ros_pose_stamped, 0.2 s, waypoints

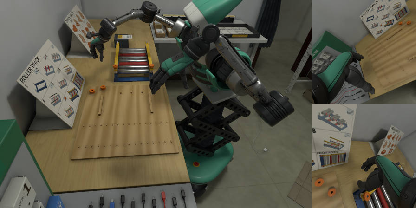R 643 -219 167, 0 2 -100, 52 -85 -1, 38, tips 15 20 124, 23 73 125, 6 74 125, -10 40 66, -21 39 59. L 421 340 302, 0 1 -100, -99 17 1, 96, tips 15 12 123, 21 -106 124, 4 -106 125, -13 -107 122, -28 -104 102. Base. Camera 654 915 710, -24 -75 -62, -96 28 4
right_pose: {position: {x: 0.6435, y: -0.2191, z: 0.1665}, orientation: {x: -0.963, y: -0.270, z: -0.003, w: 0.008}}
right_gripper: {position: 0.0383}
right_thumb: {thumb_x: 0.0155, thumb_y: 0.0200, thumb_z: 0.1244}
right_index: {index_x: 0.0234, index_y: 0.0731, index_z: 0.1252}
right_middle: {middle_x: 0.0063, middle_y: 0.0736, middle_z: 0.1252}
right_ring: {ring_x: -0.0099, ring_y: 0.0401, ring_z: 0.0662}
right_little: {little_x: -0.0211, little_y: 0.0391, little_z: 0.0592}
left_pose: {position: {x: 0.4211, y: 0.3405, z: 0.3021}, orientation: {x: -0.646, y: 0.763, z: 0.005, w: 0.001}}
left_gripper: {position: 0.0960}
left_thumb: {thumb_x: 0.0151, thumb_y: 0.0120, thumb_z: 0.1231}
left_index: {index_x: 0.0211, index_y: -0.1057, index_z: 0.1242}
left_middle: {middle_x: 0.0040, middle_y: -0.1062, middle_z: 0.1253}
left_ring: {ring_x: -0.0125, ring_y: -0.1069, ring_z: 0.1215}
left_little: {little_x: -0.0281, little_y: -0.1044, little_z: 0.1022}
base: {forward: 0.0000, left: 0.0000, turn_left: 0.000}

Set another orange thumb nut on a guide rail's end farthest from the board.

right_pose: {position: {x: 0.6415, y: -0.2159, z: 0.1689}, orientation: {x: -0.963, y: -0.270, z: -0.004, w: 0.005}}
right_thumb: {thumb_x: 0.0153, thumb_y: 0.0202, thumb_z: 0.1244}
right_index: {index_x: 0.0235, index_y: 0.0737, index_z: 0.1252}
right_middle: {middle_x: 0.0064, middle_y: 0.0734, middle_z: 0.1254}
right_ring: {ring_x: -0.0099, ring_y: 0.0400, ring_z: 0.0658}
right_little: {little_x: -0.0209, little_y: 0.0390, little_z: 0.0592}
left_pose: {position: {x: 0.4188, y: 0.3442, z: 0.3018}, orientation: {x: -0.646, y: 0.763, z: 0.002, w: 0.001}}
base: {forward: -0.0001, left: 0.0010, turn_left: -0.001}
